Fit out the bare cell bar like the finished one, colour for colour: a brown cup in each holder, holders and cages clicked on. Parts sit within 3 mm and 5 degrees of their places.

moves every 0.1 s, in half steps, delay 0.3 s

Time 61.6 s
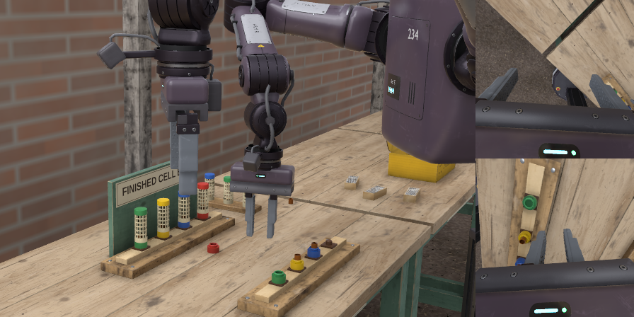C514 R510610563499600495402500517026e506510633 L483558464500600500483500599110e557479450

R449464576494482500500e550490566
R450466577494482500500
R450464574494480500500
R452466576494480500500
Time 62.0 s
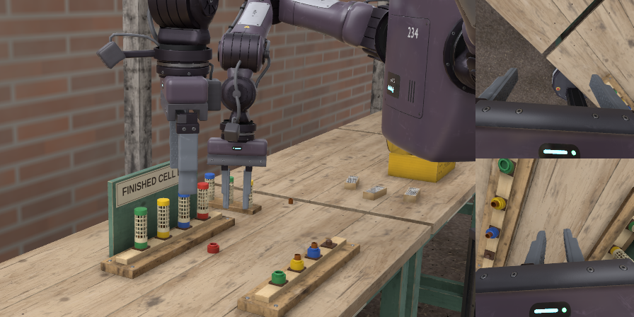C514 R499602579499599489400500503026e518507653 L483558465500600500483500599110e557479450

R450464574493482499500
R450464574493482499500
R450466574494480500500e513490507
R450468574494480500500e504484499
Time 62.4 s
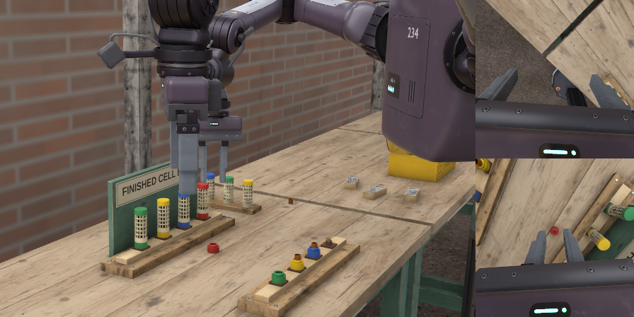C514 R487594596502599484401500488026e529507665 L483558465500600500483500599110e557479450

R450472574494480500500
R450482577494480497500
R449492579494480497500
R447504577494480497500
